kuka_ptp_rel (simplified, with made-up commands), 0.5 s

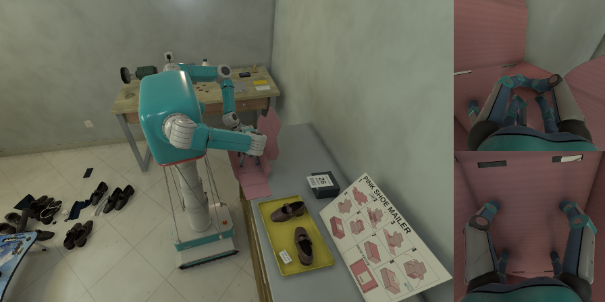R joints 67 14 -96 79 70 -64 -42, 374 -21 834, 0 0 -100, -60 80 -1, 118, tips 0 -65 124, 65 0 123, 0 67 123, -67 0 123. L joints 74 29 -109 107 26 -65 -13, 425 89 893, 55 -9 -83, 61 72 33, 1, tips 0 5 117, 7 0 120, 0 -9 121, -9 0 119. Torso joints 583. Base. Camera 53 -998 1842, 14 73 -67, 97 -25 -6

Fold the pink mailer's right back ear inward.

R: PTP_REL {A1 0.01, A2 0.00, A3 -0.01, A4 0.10, A5 -0.06, A6 -0.03, A7 0.11}
R: GRIP(118.1)
R: SET_thumb({thumb_x 0.0, thumb_y -1.2, thumb_z -1.1})
R: SET_index({index_x 1.0, index_y 0.0, index_z 0.1})
L: PTP_REL {A1 -0.59, A2 -0.82, A3 6.61, A4 -6.18, A5 17.49, A6 2.52, A7 0.15}
L: GRIP(0.0)
